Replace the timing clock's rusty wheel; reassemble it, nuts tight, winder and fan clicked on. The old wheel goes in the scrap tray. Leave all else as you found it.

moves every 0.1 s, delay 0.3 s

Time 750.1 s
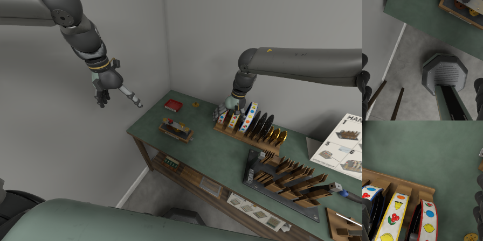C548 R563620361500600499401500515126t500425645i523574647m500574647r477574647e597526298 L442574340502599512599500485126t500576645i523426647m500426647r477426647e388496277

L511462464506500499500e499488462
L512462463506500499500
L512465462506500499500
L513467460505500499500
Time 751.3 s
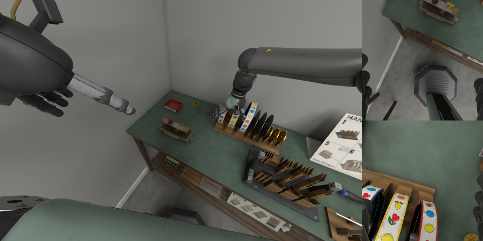C548 R563619361500600499401500515126t500425645i523574647m500574647r477574647e597526298 L457540292506592539599500485126t500576645i523426647m500426647r477426647e383492232

L504500487501500500500e497502501
L502500494
hold
hold
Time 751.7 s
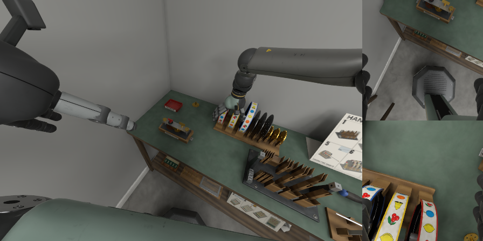C548 R563620361500600499401500515126t500425645i523574647m500574647r477574647e597526298 L459540284506591542599500486126t500576645i523426647m500426647r477426647e381494231

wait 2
L501499498
R501498498 L501498497
hold
L501499498
hold
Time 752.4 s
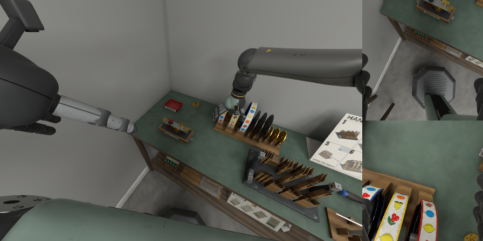C548 R563620361500600499401500515126t500425645i523574647m500574647r477574647e597526298 L460540284506591542599500486126t500576645i523426647m500426647r477426647e381494230

hold
hold
Ri500506498r500506498
R500499498i500516492r500516492
Ri500516491r500516491
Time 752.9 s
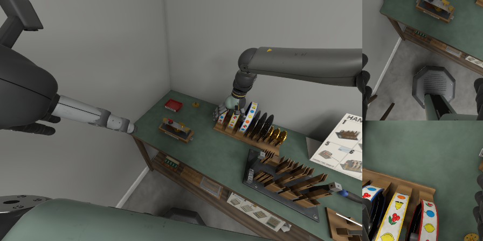C548 R563619361500600499401500515126t500425645i523574647m500574647r477574647e597526298 L460540284506591542599500486126t500576645i523426647m500426647r477426647e381493230

Ri500523485r500523485
Ri500516489r500516489
Ri500512491r500512491
hold
hold
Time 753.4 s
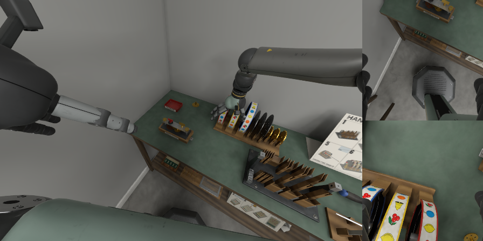C548 R563619361500600499401500515126t500425645i523595635m500574647r477595635e597526298 L460540284506591542599500486126t500576645i523426647m500426647r477426647e381493230

Rt500502500m500498500
R500498499t500506500m500495500
Rt500509500m500492500
Rt500510500m500490500
Rt500510500m500489500
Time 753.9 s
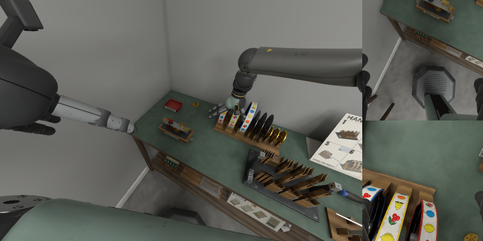C548 R563619361500600499401500515126t500425645i523603629m500572647r477603629e597526298 L460540284506591542599500486126t500576645i523426647m500426647r477426647e381493230

Rt500509500m500489500
Rt500507499m500489499
Rt500506499m500489499
R500497499t500506500m500489500 L500498499
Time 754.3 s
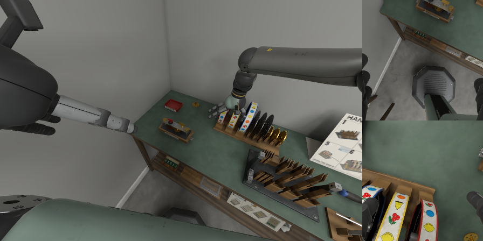C548 R563619361500600499401500515106t500437645i523603629m500560647r477603629e597526298 L460540284506591542599500486126t500576645i523426647m500426647r477426647e381493230

R500491499t500507500m500489500e499493500 L500492499e499492502
R501483499t500508500m500489500e500484500 L500483498e499484502
R501476498t500509500m500488500e499478500 L501476498e500478500
R500475498t500509500m500488500e499478500 L501475498e502478499
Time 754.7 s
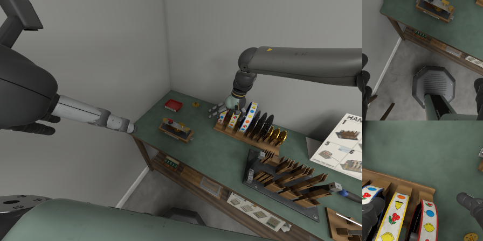C548 R563619361500600499401500515086t500444645i523603629m500547646r477603629e597525298 L460540284506591542599500486126t500576645i523426647m500426647r477426647e381493230

R500475499t500509500m500488500e499479500 L500476498500500500500e501478499
R500480499t500509500m500488500e499481501 L500480499e499480502
R500487499t500509500m500488500e499484502 L500487499e497482504
Rt500509500m500488500
